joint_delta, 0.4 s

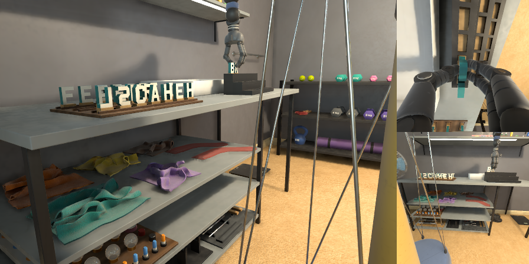R joints 96 61 -124 82 -66 7 -78, 724 -646 965, -7 0 -100, -98 -16 7, 10, tips 0 -17 176, 15 16 178, -15 16 178. Torso joints 904. Base. Camera -118 645 906, 64 -74 -21, -76 -65 -2

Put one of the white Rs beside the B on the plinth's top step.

R500500500500500500500510t500494500i500506500m500506500 B500500500
